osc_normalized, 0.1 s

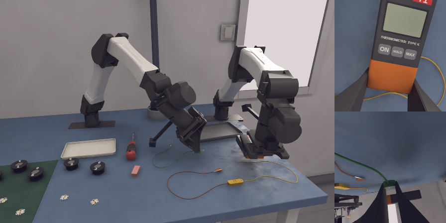R 397 93 865, 4 71 -70, -100 5 -1, 15. L 452 267 870, -15 2 -99, 13 99 0, 56. Camera 1041 -78 1257, -92 11 -37, 12 99 0

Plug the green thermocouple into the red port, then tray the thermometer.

[-0.020, -0.022, 0.017, 0.001, 0.006, -0.034, 0.87, -0.011, -0.020, 0.032, -0.004, -0.005, 0.109, -0.21]
